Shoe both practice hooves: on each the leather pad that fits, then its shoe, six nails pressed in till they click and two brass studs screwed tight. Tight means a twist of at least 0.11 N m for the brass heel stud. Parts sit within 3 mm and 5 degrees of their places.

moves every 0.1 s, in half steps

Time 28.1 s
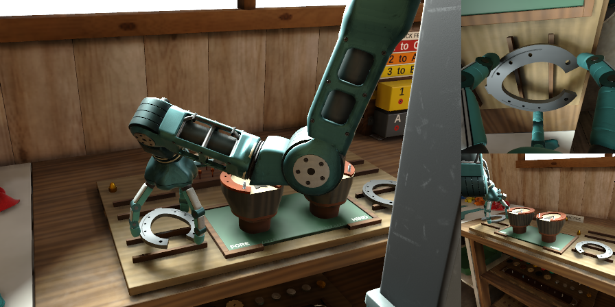C522 R474614450500600500480500402121t500433654i558533654m437536653e533567415

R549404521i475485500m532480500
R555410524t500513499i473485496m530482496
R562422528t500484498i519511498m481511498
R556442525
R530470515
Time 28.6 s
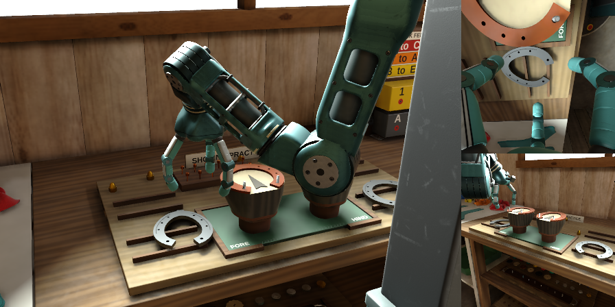C522 R488594456499600500479500402106t500436653i552530654m448530654e537568416

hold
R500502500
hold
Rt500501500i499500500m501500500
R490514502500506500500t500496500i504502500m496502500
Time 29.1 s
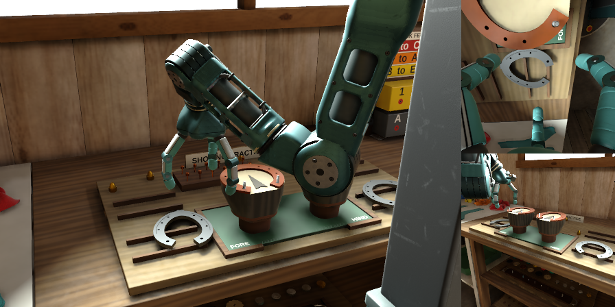C522 R488594456500600500479500402115t500434653i557533653m443533653e537568416

R480534504500512500500t500490500i509505500m491505500
R466560507500520500500t500490501i512507500m488507500
R455578507500526500500t500490500
R458574507500526500500
R468554505501520501500
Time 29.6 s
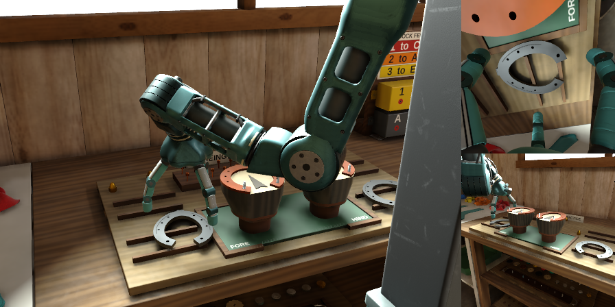C522 R479610457501600500461500408144t500420653i569540653m430540653e532567417

R483530503
R493512502
hold
R501500499500502500500
hold
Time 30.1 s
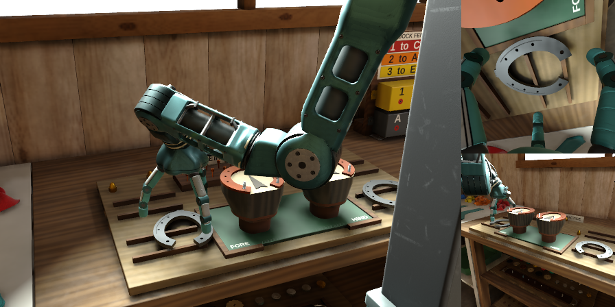C522 R478613457500600500458500409144t500419653i570540653m430540653e531566418

R500500500
hold
R501512501
R501530501
R501544499
